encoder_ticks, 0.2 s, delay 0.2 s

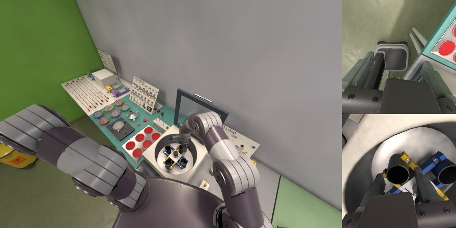R joints -32 49 23 81 0 27 93, 428 45 947, 0 0 -100, -88 -48 0, 60. L joints 82 7 38 112 0 23 -2, 102 485 1067, 0 1 -100, 98 -18 0, 94. Torso joints 855. Base. Camera 19 24 1730, 66 18 -73, 26 -97 0
1680,2607,2311,2969,2051,2355,3108,60,2981,2122,2480,3318,2046,2312,2024,94,855,0,0,2048

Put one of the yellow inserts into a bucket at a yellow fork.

1742,2443,2351,3128,2053,2325,3096,68,2981,2122,2480,3319,2046,2312,2024,94,855,0,0,2048
